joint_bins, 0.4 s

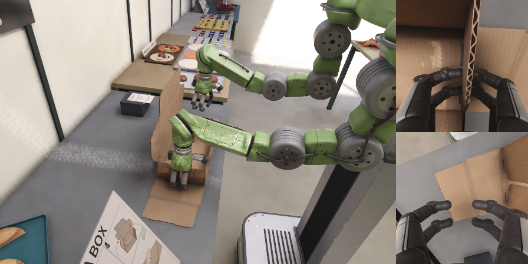R joints 14 -7 69 50 60 -145 -24, 511 -293 79, 0 4 -100, 36 93 4, 33, tips 18 -25 131, 18 25 131, -18 25 130, -18 -25 131. L joints -10 1 59 38 41 -120 -44, 548 111 1, 1 0 -100, 8 100 0, 0, tips 18 10 130, 18 -5 129, -18 -6 130, -18 9 129. Torso joints 664. Base. Camera 471 764 697, 4 -81 -58, -99 -9 7

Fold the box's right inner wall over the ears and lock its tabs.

145 154 81 134 119 151 47 68 128 128 128 128 128 128 128 128 128 128 128 128 128 128 128 128 128 128 128 0 128 128 128 128 128 128 128 128 128 128 128 128 128 128 128 128
